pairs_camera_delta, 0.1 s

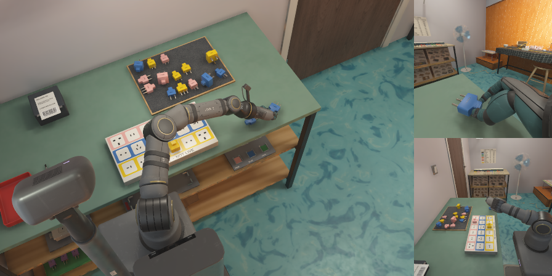R 254 -102 1676, 41 -12 90, 83 47 -31, 5, tips 13 25 104, 13 50 105, 5 37 59. Base. Camera 1415, -3 -52 -85

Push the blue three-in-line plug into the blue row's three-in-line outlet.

position x=-6 y=-24 z=-42 rotation rx=-1.1 ry=-0.9 rz=+0.5 grip=-5 thumb thumb_x=+1 thumb_y=+15 thumb_z=-5 index index_x=+2 index_y=-14 index_z=-5 middle middle_x=+0 middle_y=+0 middle_z=-2 | base forward=+0 left=+0 turn_left=+0.0
